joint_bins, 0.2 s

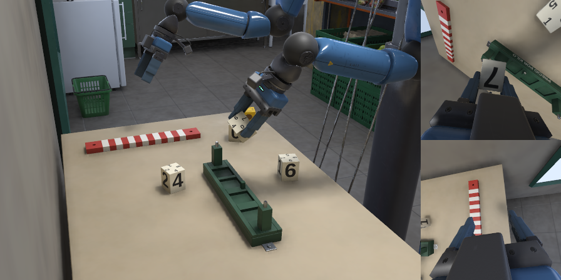R joints 11 15 89 12 -74 -14, 641 -273 178, 54 11 -84, 7 -99 -8, 78. L joints -2 -9 114 16 -75 -160, 486 140 158, 48 -29 -83, -20 89 -42, 47. Torso joints 815. Base. Camera 868 1059 579, -28 -86 -42, -95 32 -1

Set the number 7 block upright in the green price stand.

128 128 128 128 128 128 212 123 120 121 109 172 103 89 128 128 128 128
